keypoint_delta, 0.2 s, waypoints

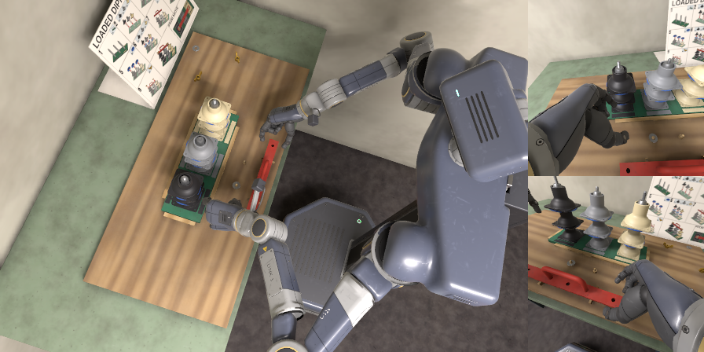R 157 1274 553, -15 87 -47, -95 0 30, 35, tips 15 12 125, 15 81 126, 6 44 74, -10 40 66, -21 39 60. L 3 1195 337, 2 87 50, 100 0 -3, 35, tips 15 -12 124, 15 -81 125, 6 -44 74, -10 -40 66, -22 -39 59. Base. Camera 1343, 9 94 32, 100 -10 0

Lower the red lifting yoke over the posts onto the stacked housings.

R500499500505501499496501502t500500500i500500500m500500500r500500500l500500500 L528533495517499493509499507t500499500i500501500m500500500r500500500l500500500 B500500500
